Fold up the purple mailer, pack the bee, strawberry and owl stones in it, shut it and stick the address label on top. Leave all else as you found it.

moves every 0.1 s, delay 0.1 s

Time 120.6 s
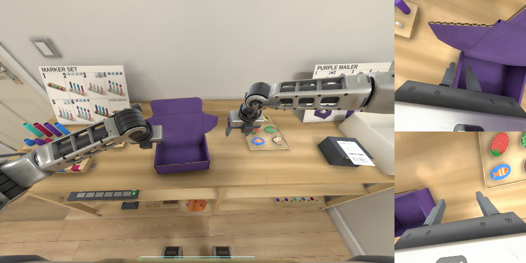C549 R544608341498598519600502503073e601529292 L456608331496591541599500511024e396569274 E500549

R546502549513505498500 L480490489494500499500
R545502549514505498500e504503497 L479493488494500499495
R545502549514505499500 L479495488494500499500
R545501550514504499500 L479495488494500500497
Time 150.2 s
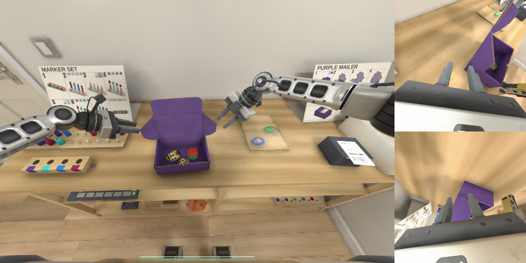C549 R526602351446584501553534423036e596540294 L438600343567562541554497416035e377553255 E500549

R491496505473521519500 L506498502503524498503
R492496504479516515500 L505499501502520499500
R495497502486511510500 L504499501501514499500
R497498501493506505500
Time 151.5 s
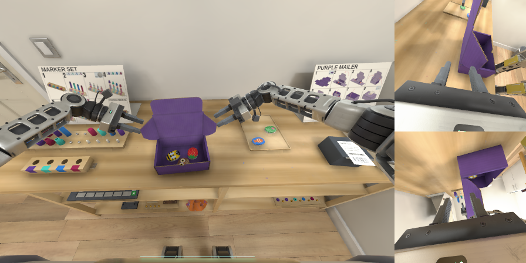C549 R518599350419557491512500401045e594549294 L444599342581557509511500401044e385558267 E500549

R478499487500500500508 L525500492500500500509
R477500491 L524500496
R477500493500500500495 L524500498
R478499496 L522500501500500500491
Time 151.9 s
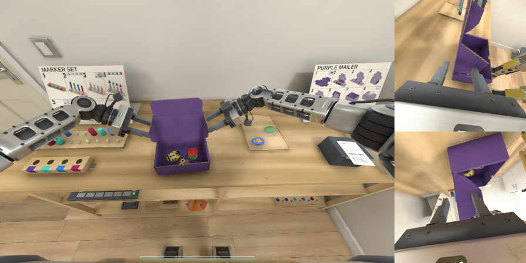C549 R509599345419558491512500401053e594548294 L455599339581558509511500401053e385559266 E500549

R480500500500500500478 L520500505500500500474
R483500504 L515500508
R487500505500500501484 L511500508500500500484
R492500506 L506500508e505499508
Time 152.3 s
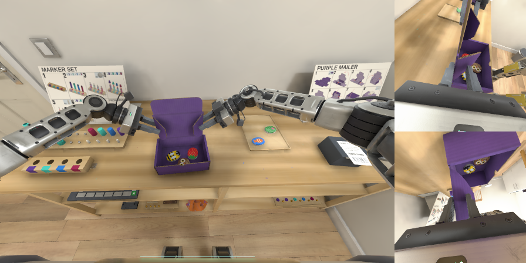C549 R501599345419558491512500401016e590549296 L462599341581558509511499401017e388561270 E500549

R496501505500500500494 L504500506500500500494e503498506
R498501505500500500494 L502500505500500499494
R499501503500500500522 L501500503500500499522
R500501500 L500500500
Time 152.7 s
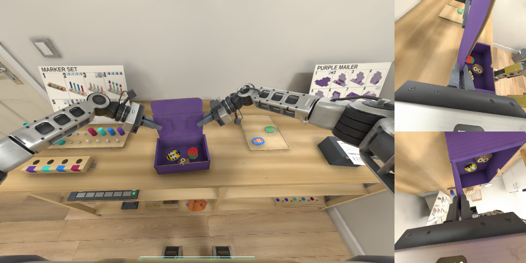C549 R500599347419557490512500401007e587549298 L463599343581558509511499401011e390561272 E500549

R503500498500501500534 L497500497500499500529
R511500495 L490500492
R520500493 L483500489
R528500498 L473500492
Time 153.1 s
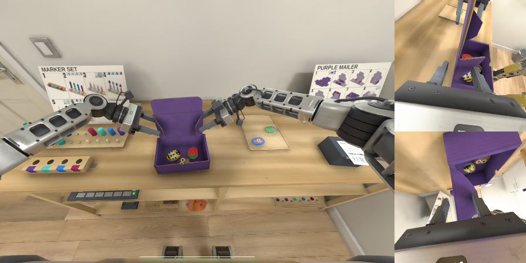C549 R501599346419557490512500401054e589549296 L462599342581557509512499401055e388561271 E500549

R530497503501499498506 L469502494499499502469
R521484503504494487500e505471504 L476508483493494508500
R508468500508489476506 L488514469487487515471
R502458499511487470500 L496516467482481514500
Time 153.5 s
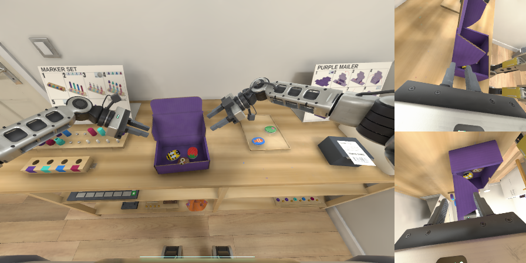C549 R512594346427567489517502402066e594544294 L450601335576565510518494402015e382557264 E500549

R503458499511487469507 L501513475479476509496
R504458501510487469500 L505512481478473506500
R503457501510487469508 L506510483478472504500
R497456504511486470500 L506509484478472503500e498494499
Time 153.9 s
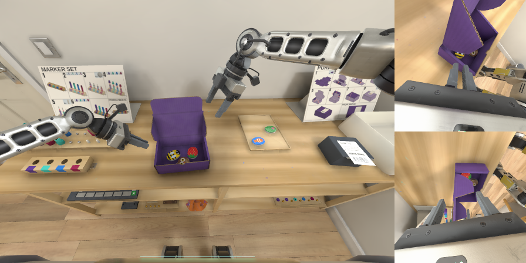C549 R514576346466594491538505408081e586520300 L451607324562578513553471420011e378552258 E500549

R488459508511486473509 L506509484478471503496e499495501
R470471516509487482500 L506510484478471503500
R455484522506489492507 L506510484479472502495
R451493523505491498500 L506509485480474502500
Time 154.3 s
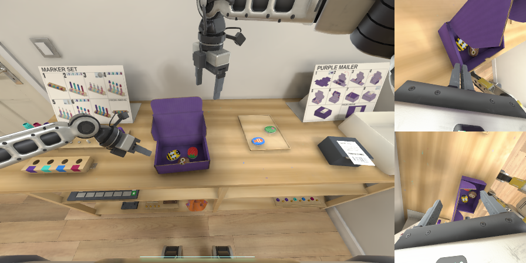C548 R505561351499600503557503418097e564505303 L454611317553584511580454461000e377550258 E500549

R453496521504492500500 L506508485482476502500
R461500517503493500503 L506506487484479502500
R471506512503495501500 L504505490487483502500
R484508508 L503504494492489501500
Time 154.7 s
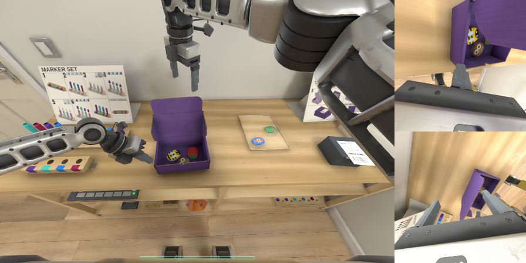C549 R487560359500600507566505425100e538510302 L456614311548588506588452502000e378552259 E500549

R494505504
L501500499499499500500
hold
hold
R501505501499500500500 L500505502
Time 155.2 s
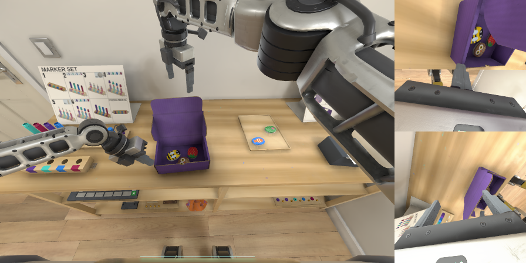C549 R484562360499600509566507425100e532513301 L456615310546588505588453510000e379552260 E500549

R501510500498500499500 L500510503
R501512497497500499500 L500513502
R501510495496500500500 L500511500
R502508493496500500500 L499509499
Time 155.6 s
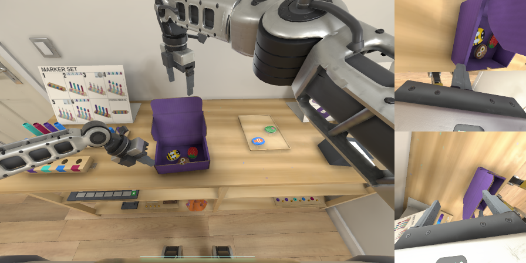C549 R484565360500600506566505425100e531515302 L457618311547588505588453510000e379554260 E500549

R501507491496500500500
R501506487499500500500
R502507483502500500500
R502510480505500501500e533484504
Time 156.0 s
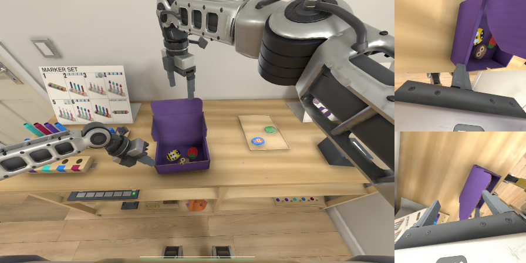C548 R485567356500600502566501425100e535514303 L457618311548588506587452510000e379554260 E500549

R502513480507500501500
R502518480507500501500
R501524483507499502500
R501529486507499503500
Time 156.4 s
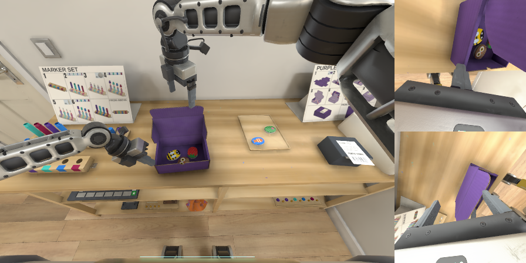C548 R486568346501600509566506425101e547507304 L457618312548588507587452510000e379554261 E500549

R501527488506499503500
R501524491
R500523495502500501497
R500521498
